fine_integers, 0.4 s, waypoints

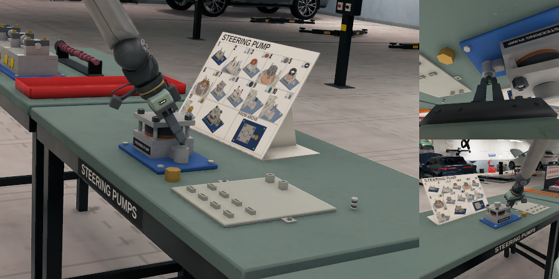R 552 -58 69, 53 -13 -84, 25 97 0, 12. Base. Camera -182 -1392 460, 50 83 -25, 86 -50 7
55235,-5771,6910,3222,25487,-931,1197,0,0,0

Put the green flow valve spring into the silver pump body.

55216,-5795,6359,3228,25482,-937,0,1,13,-1
